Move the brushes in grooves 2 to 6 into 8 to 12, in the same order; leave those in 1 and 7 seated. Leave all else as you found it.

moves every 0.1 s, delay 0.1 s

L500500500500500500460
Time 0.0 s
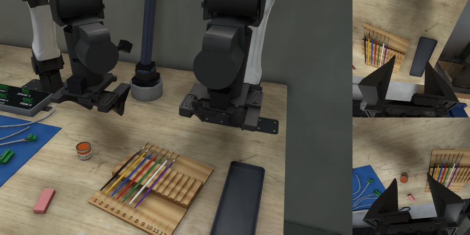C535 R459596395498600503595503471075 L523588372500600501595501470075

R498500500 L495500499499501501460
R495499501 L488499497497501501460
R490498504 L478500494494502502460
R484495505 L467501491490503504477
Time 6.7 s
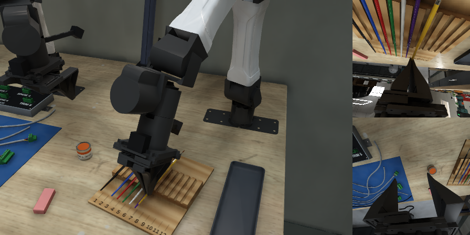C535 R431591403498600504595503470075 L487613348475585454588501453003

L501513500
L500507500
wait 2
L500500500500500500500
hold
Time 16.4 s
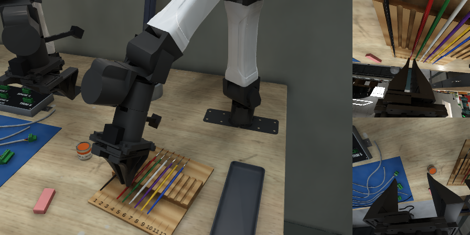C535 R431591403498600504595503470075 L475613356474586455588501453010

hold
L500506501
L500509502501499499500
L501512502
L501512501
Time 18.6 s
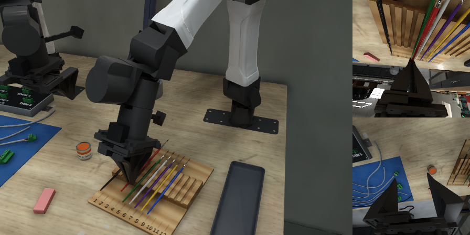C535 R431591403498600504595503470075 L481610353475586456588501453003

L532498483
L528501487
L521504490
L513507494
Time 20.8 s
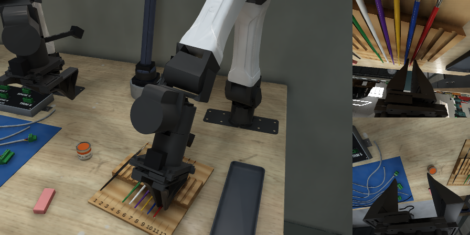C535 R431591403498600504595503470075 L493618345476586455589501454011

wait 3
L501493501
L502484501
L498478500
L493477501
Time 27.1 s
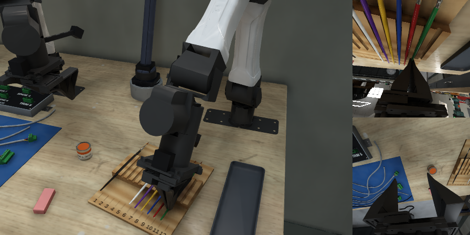C535 R431591403498600504595503470075 L497618344476586455589500454002

L500504500
hold
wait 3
L501494501
L501484501
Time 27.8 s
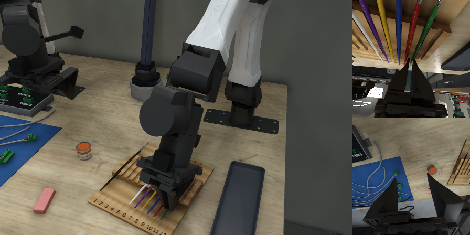C535 R431591403498600504595503470075 L497618344476586455589500454010

L497478502
L493478502
L486484505499500501500
L478491510
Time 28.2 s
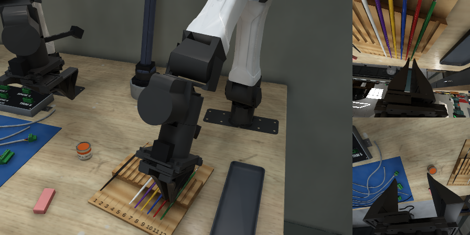C535 R431591403498600504595503470075 L496612345477587456589500454010

L472495513
L472498513
L477501511500500500500
L483504509500500500500
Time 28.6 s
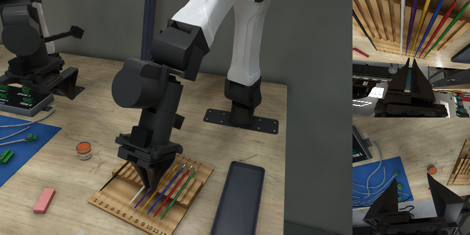C535 R431591403498600504595503470075 L485610351476586455588501453010

L490509506
L494512503
L497511501
L499508501
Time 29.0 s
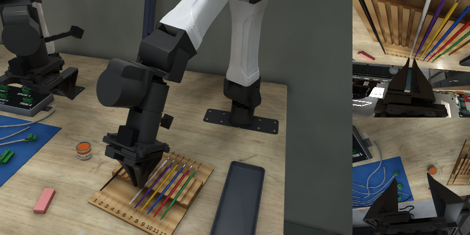C535 R431591403498600504595503470075 L481613353475586455588501453010

hold
hold
hold
L500505501
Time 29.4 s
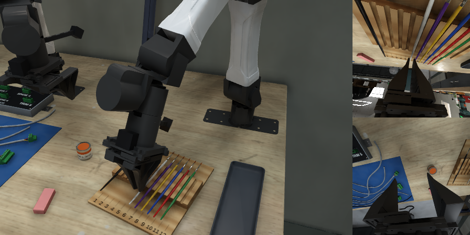C535 R431591403498600504595503470075 L481614353475586455588501453010

L499508501
L499511501
L499512501
L500510500
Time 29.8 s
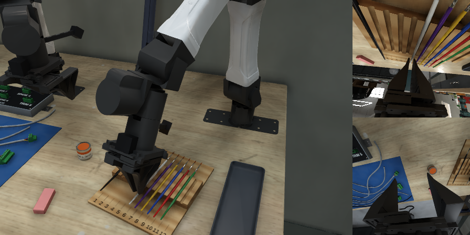C535 R431591403498600504595503470075 L481616353475586456588501453010

hold
L500503500
hold
L501503500500500500490
hold
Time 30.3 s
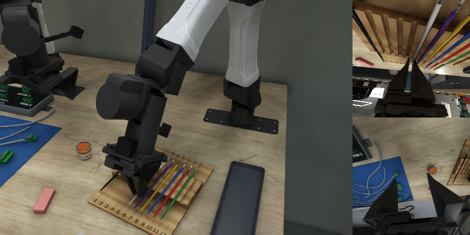C535 R431591403498600504595503470075 L480618353475586456588501453010

hold
hold
hold
hold
L501494501
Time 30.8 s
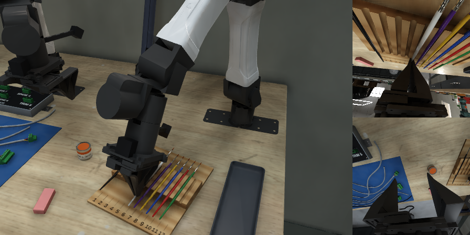C535 R431591403498600504595503470075 L480618353475586455588501453002

L502486501
L503480499
L506480495
L516484489
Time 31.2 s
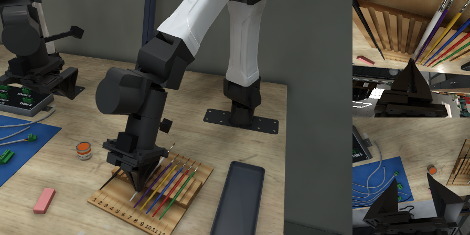C535 R431591403498600504595503470075 L481614353476587456588501453002

L526489485
L531493482499500500500
L533498484
L529502487
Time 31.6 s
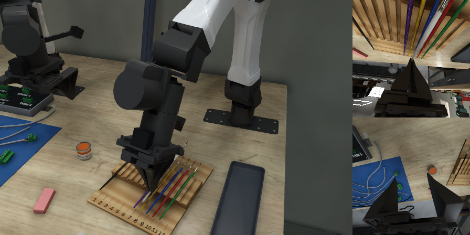C535 R431591403498600504595503470075 L490610347475586455588501453002

L522505490
L513508492500500500500
L508511495
L504511498
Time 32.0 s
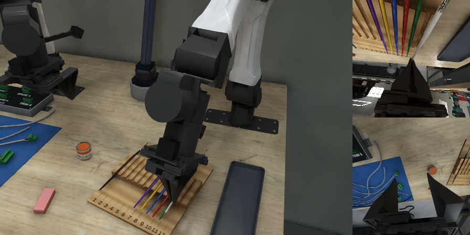C535 R431591403498600504595503470075 L499611343476586455588500453002

L501508500
hold
hold
L501503501
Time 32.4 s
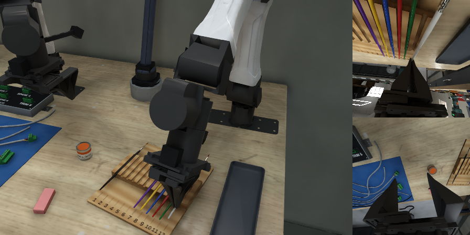C535 R431591403498600504595503470075 L500614342476586455589500454002

hold
L500502501
L500497501
L500492501
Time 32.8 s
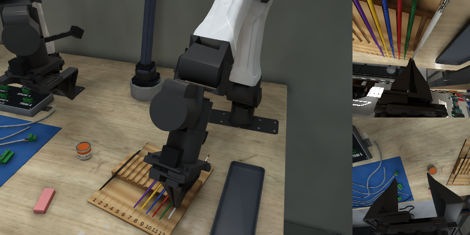C535 R431591403498600504595503470075 L500614342476586455589500454002

L499488499
L497486497498500502500
L495489494496501503500
L494492491495500503500
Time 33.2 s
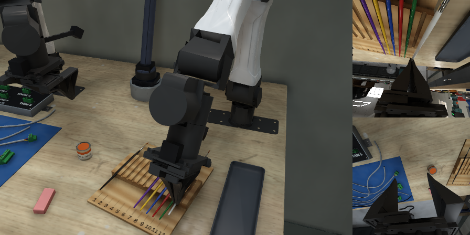C535 R431591403498600504595503470075 L500610342476585454588500453002

L492495490494500503500
L493496489494500504500
L493499491495501503500
L494503494496501502500
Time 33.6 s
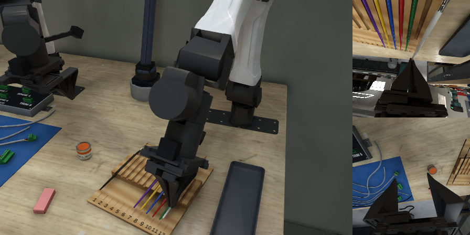C535 R431591403498600504595503470075 L497609338472581449588500453002

L497508496
L498513498499500501500
L499512499
L499509501
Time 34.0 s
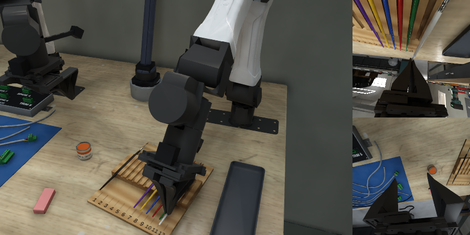C535 R431591403498600504595503470075 L496612336471579446588501453002

L499505501
hold
hold
L499509502
L499515502
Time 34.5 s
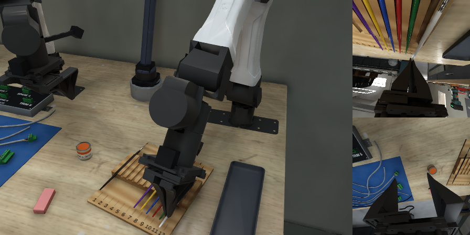C535 R431591403498600504595503470075 L496613336471579446588501453002

L500516502
L499511500
hold
hold
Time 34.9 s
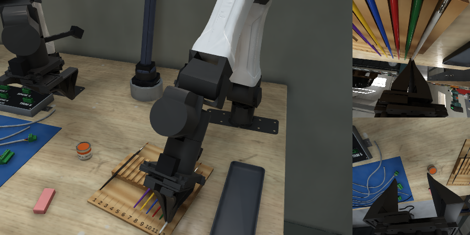C535 R431591403498600504595503470075 L496617337471579446588501453002

hold
L500500500500500500500
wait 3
L500501500500500500510
L500500500500500500508
hold
hold
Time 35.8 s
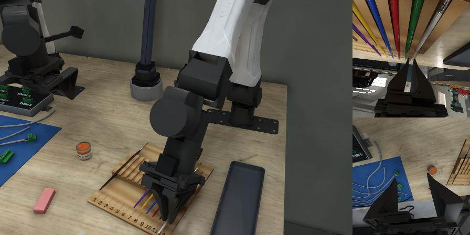C535 R431591403498600504595503470075 L496617336470579446588501453010

hold
hold
L500495501
L501488502501500499500
L502477502
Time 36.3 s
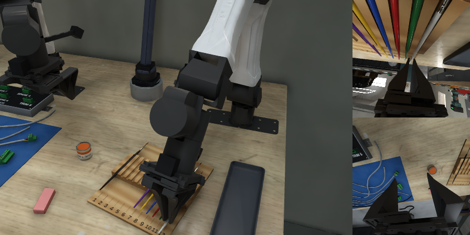C535 R431591403498600504595503470075 L496617337470579446588501453010

L502466502499500500540
L504456506499500501540
L508451510499500501540
L508454514499501500540
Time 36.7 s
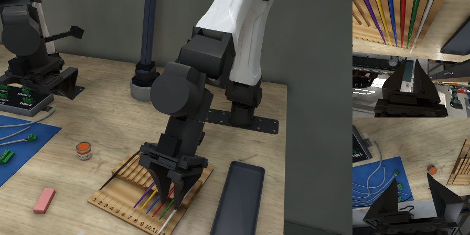C535 R431591403498600504595503470075 L497606338471579447589501453034

L507464514500500500524
L505479510500500500500
hold
hold
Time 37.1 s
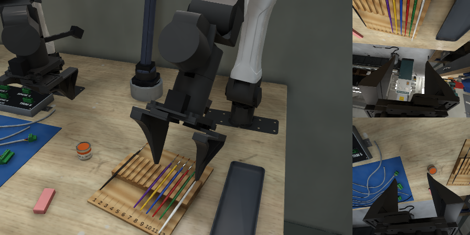C535 R431591403498600504595503470075 L500592343471579446588501453075

hold
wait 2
L499507500500500500460
L498517499501500499460
L497524496503500498460
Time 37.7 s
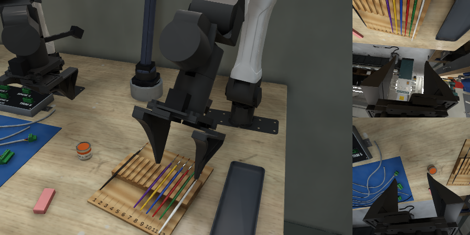C535 R431591403498600504595503470075 L500593343471579446588501453060

L495527492505500497461
L493527490506500497500
L491525488506500496500
L492522488504500497500
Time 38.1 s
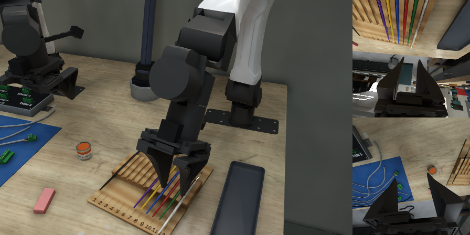C535 R431591403498600504595503470075 L498603340474584452588501453024

L493521491503500498500
L496518495
L498515497
L499511499
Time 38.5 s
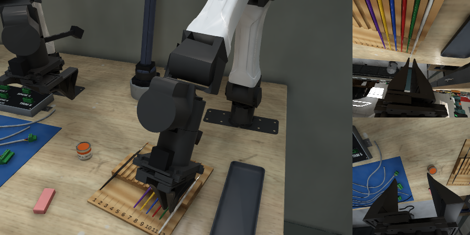C535 R431591403498600504595503470075 L496611337476586455588500453010

L499509501
hold
hold
hold
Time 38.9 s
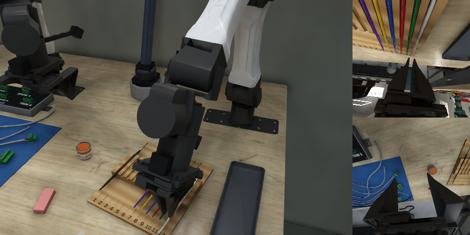C535 R431591403498600504595503470075 L496613337476586455588500453010

L500506501
L500509502
L500513502501501499500
L500514501
L500512500
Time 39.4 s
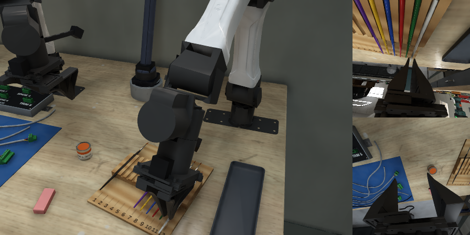C535 R431591403498600504595503470075 L496615338476586456588500453010

L500508501
hold
L499503502
hold
